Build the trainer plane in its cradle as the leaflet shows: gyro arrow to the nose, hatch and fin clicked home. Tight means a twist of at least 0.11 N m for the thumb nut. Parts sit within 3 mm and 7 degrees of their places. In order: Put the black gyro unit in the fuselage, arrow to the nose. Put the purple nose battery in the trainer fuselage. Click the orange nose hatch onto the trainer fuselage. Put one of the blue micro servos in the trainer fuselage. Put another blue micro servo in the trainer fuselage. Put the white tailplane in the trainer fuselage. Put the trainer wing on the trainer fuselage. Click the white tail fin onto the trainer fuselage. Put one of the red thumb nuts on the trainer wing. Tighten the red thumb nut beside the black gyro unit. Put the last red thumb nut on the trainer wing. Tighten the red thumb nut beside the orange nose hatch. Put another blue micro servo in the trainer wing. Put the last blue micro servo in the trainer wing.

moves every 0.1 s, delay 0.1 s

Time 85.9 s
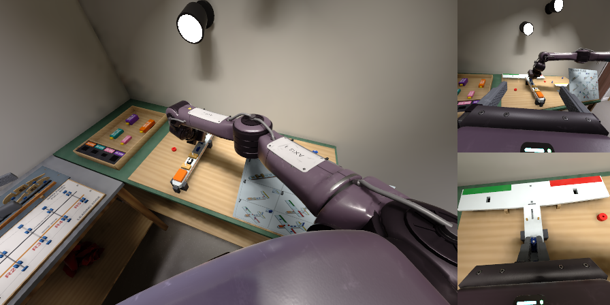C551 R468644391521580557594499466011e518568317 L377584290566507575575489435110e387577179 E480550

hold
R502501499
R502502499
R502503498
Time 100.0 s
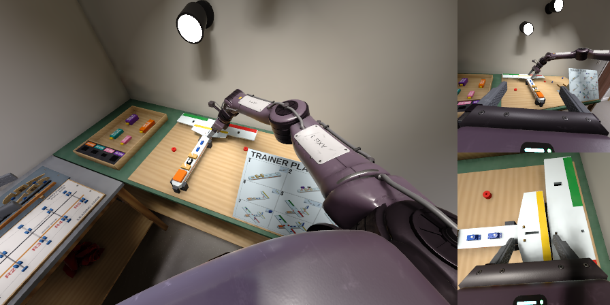C551 R478647408449584518533500594080e543564327 L377584290566507575575489435110e386577179 E480550

R502483499
R501483498
R501485498
R502492498
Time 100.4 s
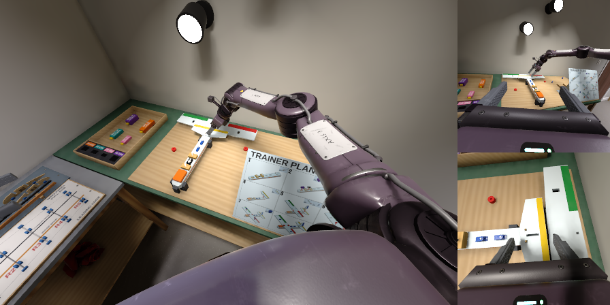C551 R478641408449584518534500594080e546560328 L377584290566507575575489435110e386577179 E480550

hold
R502499498
hold
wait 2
R501494498e496496500 L502494499e498494502
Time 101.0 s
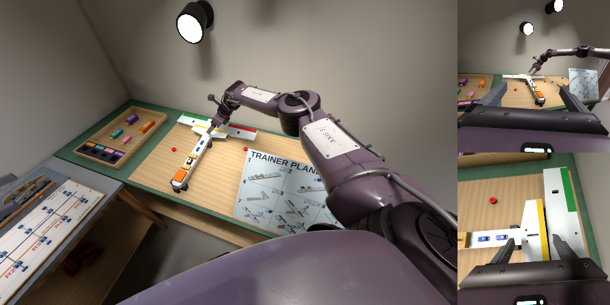C551 R478640408449584518533500594080e547559328 L377584290566507575575489435110e386577179 E480550

R501486498e496488500 L502486499e498486502
R502479498e496482500 L502479499e498480502
R503475498e497479500 L502474498e498478502
R502476498e496480500 L502476498e498479502
